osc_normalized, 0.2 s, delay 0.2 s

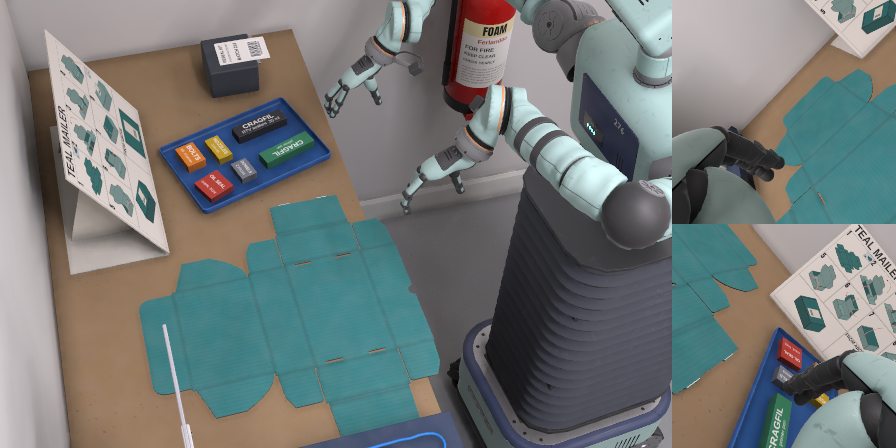R 464 -333 972, 0 0 -100, 100 0 0, 81, tips 13 -10 103, 18 89 104, 3 90 105. L 470 39 1099, 0 0 -100, -100 0 0, 81, tips 13 10 103, 18 -89 104, 3 -90 105. Base. Camera 1015 985 2307, -24 -60 -77, -94 34 2

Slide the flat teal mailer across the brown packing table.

[-0.005, 0.005, 0.004, 0.000, 0.000, 0.000, -1.00, 0.000, 0.000, 0.000, 0.000, 0.000, 0.000, 0.000, 0.000, 0.000, -0.005, 0.007, 0.002, 0.000, 0.000, 0.000, -1.00, 0.000, 0.000, 0.000, 0.000, 0.000, 0.000, 0.000, 0.000, 0.000, 0.021, -0.013, -0.019]
